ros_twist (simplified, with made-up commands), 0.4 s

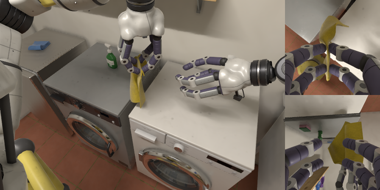R 740 104 238, -15 87 -47, -99 -17 0, 50, tips 29 -38 235, 29 38 235, -29 38 235, -29 -38 234. L 633 261 297, 8 10 -99, 81 -58 1, 2, tips 31 0 232, 29 -28 232, -29 -25 232, -29 1 231. Camera 230 -129 704, 49 48 -73, 67 -74 -4

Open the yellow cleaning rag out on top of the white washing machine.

right_twist: {linear: {x: 0.000, y: 0.000, z: 0.000}, angular: {x: 0.00, y: 0.00, z: 0.00}}
right_gripper: {position: 0.050}
right_thumb: {thumb_x: 0.000, thumb_y: 0.000, thumb_z: 0.000}
right_index: {index_x: 0.000, index_y: 0.000, index_z: 0.000}
right_middle: {middle_x: 0.000, middle_y: 0.000, middle_z: 0.000}
right_ring: {ring_x: 0.000, ring_y: 0.000, ring_z: 0.000}
left_twist: {linear: {x: -0.024, y: -0.075, z: -0.001}, angular: {x: 0.04, y: -0.01, z: -0.43}}
left_gripper: {position: 0.000}
left_thumb: {thumb_x: 0.000, thumb_y: 0.000, thumb_z: 0.000}
left_index: {index_x: 0.000, index_y: 0.000, index_z: 0.000}
left_middle: {middle_x: 0.000, middle_y: 0.000, middle_z: 0.000}
left_ring: {ring_x: 0.000, ring_y: 0.000, ring_z: 0.000}
